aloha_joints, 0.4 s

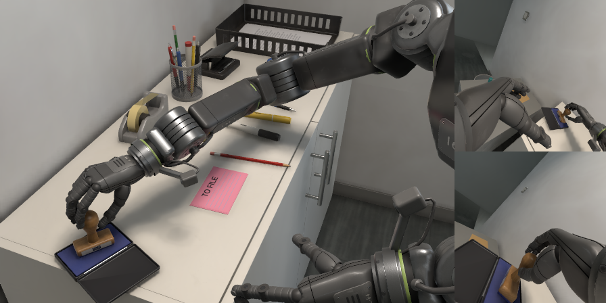R joints 32 52 -38 98 -154 28 -145, 637 -259 873, 55 14 -82, 80 20 57, 29, tips 13 18 104, 18 58 106, 3 61 105, -10 53 102, -23 55 92. L joints 31 38 -44 139 15 -66 123, 464 15 983, 30 -89 -34, -92 -36 13, 81, tips 13 10 103, 18 -89 104, 3 -89 105, -11 -90 102, -24 -88 86. Torso joints 655. Camera 648 323 1398, -31 -75 -58, -92 39 0
[0.549, 0.655, -0.774, 2.424, 0.268, -1.143, 2.142, 1.00, 0.013, 0.010, 0.103, 0.018, -0.089, 0.104, 0.003, -0.089, 0.105, -0.011, -0.090, 0.102, -0.024, -0.088, 0.086, 0.564, 0.900, -0.669, 1.718, -2.694, 0.482, -2.533, 0.36, 0.013, 0.018, 0.104, 0.018, 0.058, 0.106, 0.003, 0.061, 0.105, -0.010, 0.053, 0.102, -0.023, 0.055, 0.092, 0.655]

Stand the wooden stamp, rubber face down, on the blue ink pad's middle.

[0.549, 0.655, -0.774, 2.425, 0.268, -1.144, 2.142, 1.00, 0.013, 0.010, 0.103, 0.018, -0.089, 0.104, 0.003, -0.089, 0.105, -0.011, -0.090, 0.102, -0.024, -0.088, 0.086, 0.571, 0.970, -0.644, 1.822, -2.655, 0.547, -2.505, 0.81, 0.013, -0.002, 0.104, 0.018, 0.080, 0.106, 0.003, 0.081, 0.106, -0.010, 0.078, 0.102, -0.024, 0.080, 0.090, 0.655]
